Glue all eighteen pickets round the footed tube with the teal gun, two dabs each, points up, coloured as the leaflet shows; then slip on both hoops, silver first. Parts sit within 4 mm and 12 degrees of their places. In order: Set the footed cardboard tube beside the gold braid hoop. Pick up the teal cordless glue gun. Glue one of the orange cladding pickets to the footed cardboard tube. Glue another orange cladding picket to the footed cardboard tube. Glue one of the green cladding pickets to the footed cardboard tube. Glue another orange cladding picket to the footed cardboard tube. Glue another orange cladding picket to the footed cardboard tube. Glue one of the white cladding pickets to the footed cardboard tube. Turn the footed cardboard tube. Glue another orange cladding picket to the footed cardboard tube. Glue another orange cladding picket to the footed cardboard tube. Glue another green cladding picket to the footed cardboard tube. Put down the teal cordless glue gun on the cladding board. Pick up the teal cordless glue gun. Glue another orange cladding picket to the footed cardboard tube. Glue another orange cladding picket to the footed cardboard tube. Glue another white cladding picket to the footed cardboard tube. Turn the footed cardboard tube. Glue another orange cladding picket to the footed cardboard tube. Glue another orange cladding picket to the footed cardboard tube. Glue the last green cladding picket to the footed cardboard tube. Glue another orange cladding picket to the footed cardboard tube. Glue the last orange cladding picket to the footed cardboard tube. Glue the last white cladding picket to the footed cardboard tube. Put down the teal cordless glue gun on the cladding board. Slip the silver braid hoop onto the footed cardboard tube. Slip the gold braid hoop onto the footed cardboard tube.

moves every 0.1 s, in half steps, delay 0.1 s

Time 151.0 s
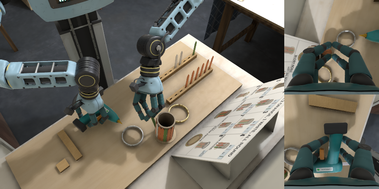C555 R449672350485598488424497565029t519486630i519531631m481527631r481467630e381610358 L499659346497579438419535548006t519512631i519490631m481489631r481511631e544587436

L491494506476500460500t500506500e482508475
L493494504474500459500
L495492503474500457500
L499490502476498460500
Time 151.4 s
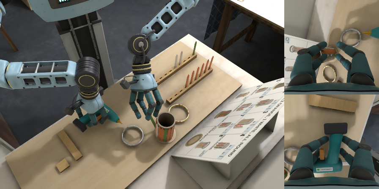C555 R449672350485598488424497565029t519486630i519531631m481527631r481467630e381611357 L499658346512570430428555543023t519520631i519481631m481480631r481519631e542588434

L508490498483498471500
L519490492
L526492488
L526494488e503490503
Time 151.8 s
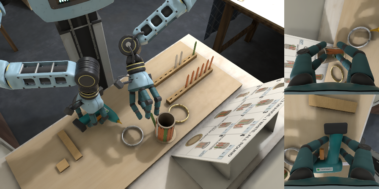C555 R449672350485598488424497565029t519486630i519531631m481527631r481467630e381611357 L500656345525558423440572535024t519520631i519480631m481480631r481520631e540590431

L519496492
L511498493
L505500497
L504500499
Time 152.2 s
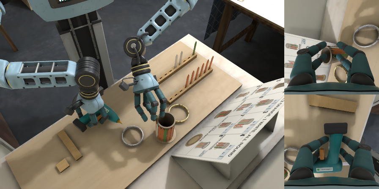C555 R449672350485598488424497565029t519486630i519531631m481527631r481467630e381610358 L504656343525558423440572535024t519520631i519480631m481480631r481520631e540588432

L504498499
L504498501
hold
Rt500504499i499493499
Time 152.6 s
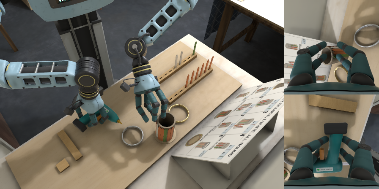C555 R449672350485598488424497565029t519486630i519531631m481527631r481467630e381610358 L505656343525558423440572535024t519520631i519480631m481480631r481520631e541589432

hold
hold
R493498496498516500500 L494478512506504507500t500495500i500505500m500505500r500495500
R485496489498532500500 L493460524512508516500
R480496484500544500500 L511456549520512524500t500499500i500502500m500502500r500498500
